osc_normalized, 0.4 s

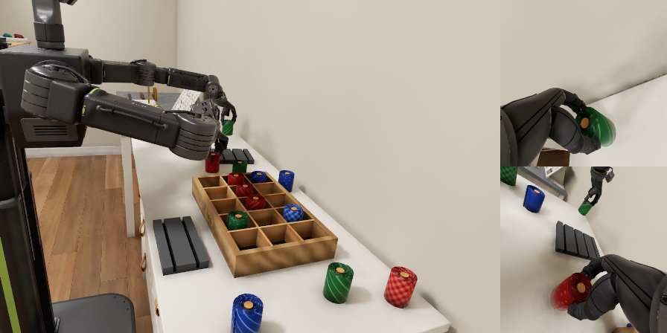R 514 51 86, 0 0 -100, 71 71 0, 46, tips 12 11 104, 20 70 105, 5 68 105, -8 34 50, -18 33 46. L 691 448 105, 0 0 -100, -91 -40 0, 46, tips 13 -9 105, 20 -68 105, 6 -68 105, -8 -34 51, -18 -33 46. Base. Camera 206 -1014 488, 36 86 -36, 93 -36 9

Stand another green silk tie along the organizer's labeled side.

[0.016, -0.168, 0.317, 0.000, 0.000, 0.000, 0.23, 0.000, 0.000, 0.000, 0.000, 0.000, 0.000, 0.000, 0.000, 0.000, 0.001, 0.005, -0.017, -0.003, 0.009, -0.010, -0.176, -0.491, 0.168, 0.002, -0.006, -0.252, 0.22, 0.000, 0.000, 0.000, 0.000, 0.000, 0.000, -0.005, -0.006, 0.005, 0.001, -0.005, -0.021, -0.004, -0.007, -0.010, 0.000, 0.000, 0.000]
